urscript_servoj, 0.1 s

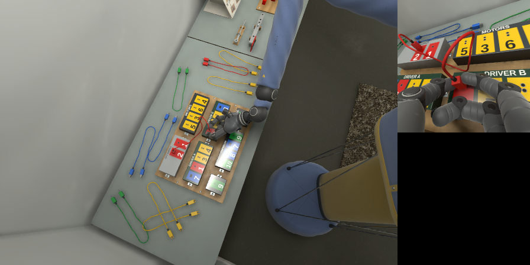R joints 70 52 -127 115 20 -56 -148, 716 -248 905, 76 7 -65, -24 -89 -39, 0, tips 0 -23 174, 15 4 168, -15 -26 118. Torso joints 939. Base. Camera 703 134 2005, 6 -32 -95, -100 -4 -5
servoj([1.2262, 0.8999, -2.2242, 2.0065, 0.3534, -0.9723, -2.5896])
rq_move(255)
set_thumb([0.000, -0.023, 0.174])
set_index([0.015, 0.004, 0.168])
set_middle([-0.015, -0.026, 0.118])
set_torso([0.939])
set_base([0.000, 0.000, 0.0000])

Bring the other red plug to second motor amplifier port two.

servoj([1.2099, 0.9057, -2.2399, 1.9978, 0.4462, -0.9321, -2.6289])
set_thumb([0.000, -0.003, 0.166])
set_index([0.015, -0.016, 0.156])
set_middle([-0.015, -0.025, 0.118])
set_base([0.000, 0.000, -0.0001])
